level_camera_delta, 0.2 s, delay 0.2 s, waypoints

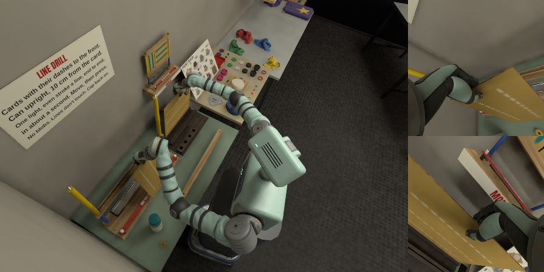R -60 1132 1049, -1 100 0, -88 -1 48, 16, tips 13 25 105, 18 54 106, 3 54 105. L -203 1038 498, 0 100 0, 100 0 3, 0, tips 8 -33 103, 18 -39 104, 2 -45 106. Base. Camera 1481, 8 84 54, 100 -10 0

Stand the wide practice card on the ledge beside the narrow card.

R500500500499499501484t500508500i500489500m500491500 L500500500500501500500t509470483i497520487m502514491 B500500500
